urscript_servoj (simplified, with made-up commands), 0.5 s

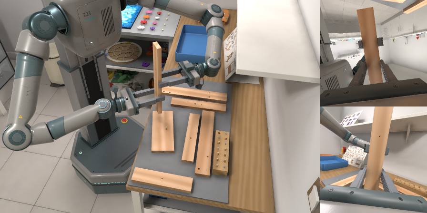R joints 26 45 -70 128 145 10 73, 455 32 985, 44 90 0, 90 -44 1, 50. L joints 64 45 -88 101 -13 59 75, 454 29 1063, -43 -90 0, 90 -43 1, 50. Torso joints 771. Base. Camera 1085 -629 1818, -49 51 -71, 73 68 -1
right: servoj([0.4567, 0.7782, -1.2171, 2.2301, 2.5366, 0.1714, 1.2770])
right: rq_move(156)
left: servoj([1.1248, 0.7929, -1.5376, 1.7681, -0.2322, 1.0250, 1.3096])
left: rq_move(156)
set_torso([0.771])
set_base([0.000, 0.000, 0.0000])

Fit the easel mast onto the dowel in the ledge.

right: servoj([0.4506, 0.7845, -1.2115, 2.2339, 2.5356, 0.1681, 1.2792])
right: rq_move(176)
left: servoj([1.1293, 0.8070, -1.5378, 1.7534, -0.2283, 1.0528, 1.3150])
left: rq_move(116)
set_base([0.000, 0.000, 0.0002])
